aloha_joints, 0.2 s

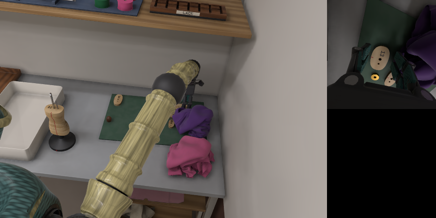R joints 113 16 4 50 -11 -63 71, 982 -439 52, 0 0 -100, -98 -17 0, 64. Torso joints 563. Base. Camera -204 -415 1058, 74 6 -67, 15 -99 8
[1.969, 0.286, 0.068, 0.868, -0.192, -1.100, 1.245, 0.57, 0.563, 0.000, 0.000, 0.000]

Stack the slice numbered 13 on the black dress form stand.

[1.950, 0.288, 0.075, 0.867, -0.197, -1.081, 1.247, 0.57, 0.563, 0.000, 0.000, 0.000]
